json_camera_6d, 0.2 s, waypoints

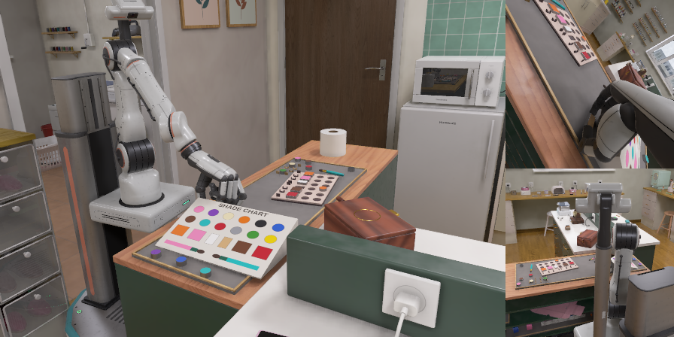R -97 133 1240, 0 100 10, 99 2 -17, 13, tips 24 42 153, 25 91 155, 9 62 98, -14 57 88, -30 57 79. Base. Camera 535, -4 -94 -33
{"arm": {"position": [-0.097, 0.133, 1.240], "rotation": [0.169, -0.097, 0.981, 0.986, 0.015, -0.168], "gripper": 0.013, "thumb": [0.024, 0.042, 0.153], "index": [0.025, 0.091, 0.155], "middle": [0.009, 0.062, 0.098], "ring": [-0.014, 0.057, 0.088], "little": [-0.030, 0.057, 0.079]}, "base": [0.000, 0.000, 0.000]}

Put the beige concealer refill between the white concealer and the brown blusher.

{"arm": {"position": [-0.085, 0.118, 1.244], "rotation": [0.177, -0.097, 0.979, 0.984, 0.018, -0.176], "gripper": 0.000, "thumb": [0.024, 0.044, 0.153], "index": [0.025, 0.089, 0.155], "middle": [0.009, 0.062, 0.094], "ring": [-0.014, 0.058, 0.084], "little": [-0.030, 0.058, 0.076]}, "base": [0.000, 0.000, 0.000]}
